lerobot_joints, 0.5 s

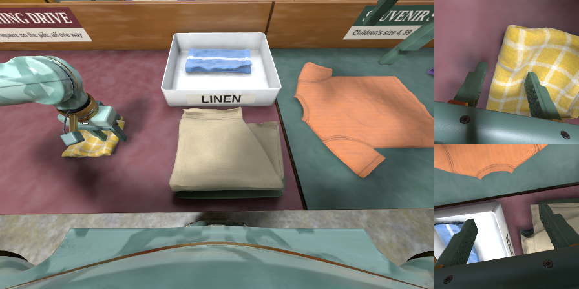R joints 131 58 -81 112 157 -136 17, 476 -281 274, 19 0 -98, -98 -1 -19, 80. L joints 123 69 -120 125 113 -94 83, 431 327 14, 0 6 -100, 0 100 6, 50. Torso joints 193. Base. Head 0 62. Camera 198 0 405, 47 0 -88, 0 -100 0
{"right_j1.pos": 131.3, "right_j2.pos": 58.5, "right_j3.pos": -80.9, "right_j4.pos": 111.9, "right_j5.pos": 157.1, "right_j6.pos": -136.4, "right_j7.pos": 17.4, "right_grip.pos": 73, "left_j1.pos": 122.8, "left_j2.pos": 69.3, "left_j3.pos": -119.8, "left_j4.pos": 125.5, "left_j5.pos": 113.3, "left_j6.pos": -94.1, "left_j7.pos": 83.4, "left_grip.pos": 46, "t1.pos": 192.7, "forward.pos": 0.0, "left.pos": 0.0, "turn_left.pos": 0.0, "pan.pos": 0.0, "tilt.pos": 62.1}

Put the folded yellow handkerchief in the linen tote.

{"right_j1.pos": 131.4, "right_j2.pos": 58.2, "right_j3.pos": -80.9, "right_j4.pos": 111.7, "right_j5.pos": 157.1, "right_j6.pos": -136.4, "right_j7.pos": 17.5, "right_grip.pos": 73, "left_j1.pos": 122.6, "left_j2.pos": 69.1, "left_j3.pos": -120.5, "left_j4.pos": 125.3, "left_j5.pos": 112.0, "left_j6.pos": -95.2, "left_j7.pos": 84.3, "left_grip.pos": 29, "t1.pos": 192.5, "forward.pos": 0.0, "left.pos": 0.0, "turn_left.pos": 0.0, "pan.pos": 0.0, "tilt.pos": 62.1}
